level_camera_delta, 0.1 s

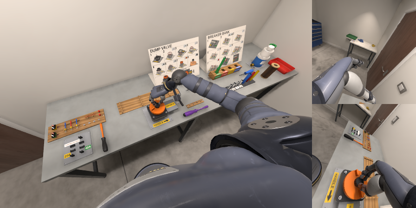R 9 599 392, 2 100 1, -100 2 -3, 12, tips 15 33 124, 23 61 125, 7 60 125, -10 40 66, -21 39 60. L -506 150 99, -65 54 53, 63 0 78, 96, tips 15 12 123, 21 -106 124, 4 -106 125, -13 -107 122, -28 -104 102. Base. Head -22 57. Camera 1613, 0 84 54, 100 0 0

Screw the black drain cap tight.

R498499500499447501501t500500501i501501500m500500500r500500500l500500500 L499500500500500500500 B500500500 E501499
